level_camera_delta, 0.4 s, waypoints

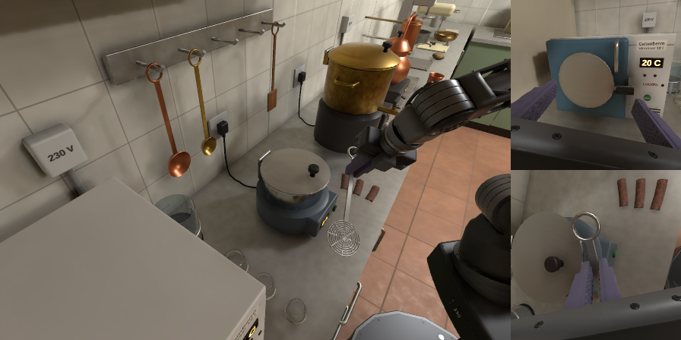R 247 431 489, -20 89 41, 94 29 -16, 11. L 149 434 -115, -94 7 33, 33 27 90, 110. Camera 1517, 0 66 75, 100 0 0

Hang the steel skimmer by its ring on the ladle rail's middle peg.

R449411518537474511489 L500500500
